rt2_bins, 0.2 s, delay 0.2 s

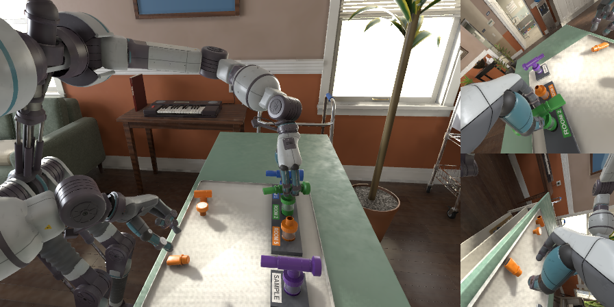R 459 -195 99, 64 0 -77, 1 100 0, 25, tips 21 27 153, 22 89 155, 9 54 92. L 766 27 126, 8 1 -100, -18 98 0, 19, tips 22 -39 153, 29 -78 154, 7 -79 154. Base. Camera 702 -713 592, -14 89 -43, 99 14 -3

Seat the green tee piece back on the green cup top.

0 128 128 128 128 128 128 202 128 128 128 128 128 128 128 128 128 129 128 129 127 130 120 246 128 128 128 128 128 128 128 128 128 128 128 128
